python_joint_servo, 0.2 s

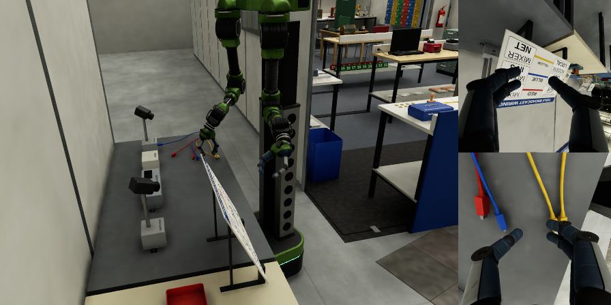R joints -43 -24 108 -35 -60 -115, 311 -76 43, 1 4 -100, -99 17 -1, 38, tips 0 -28 146, 12 27 147, -12 27 147. L joints 62 -18 119 -8 -37 -106, 346 589 230, 76 31 -57, -37 93 0, 44, tips 0 31 145, 12 -30 146, -12 -30 147. Torso joints 816. Base. Camera 1042 1612 899, -41 -81 -42, -88 47 -3
right.servo_j([-0.753, -0.423, 1.886, -0.610, -1.055, -2.010])
right.gripper.move(0.038)
right.move_thumb(0.000, -0.028, 0.146)
right.move_index(0.012, 0.027, 0.147)
right.move_middle(-0.012, 0.027, 0.147)
left.servo_j([1.090, -0.314, 2.078, -0.133, -0.650, -1.847])
left.gripper.move(0.044)
left.move_thumb(0.000, 0.031, 0.145)
left.move_index(0.012, -0.030, 0.146)
left.move_middle(-0.012, -0.030, 0.147)
torso.move(0.816)
base.move(0.000, 0.000, 0.000)

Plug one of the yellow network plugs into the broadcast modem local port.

right.servo_j([-0.753, -0.426, 1.893, -0.609, -1.055, -2.009])
right.gripper.move(0.039)
right.move_thumb(0.000, -0.029, 0.146)
right.move_middle(-0.012, 0.028, 0.147)
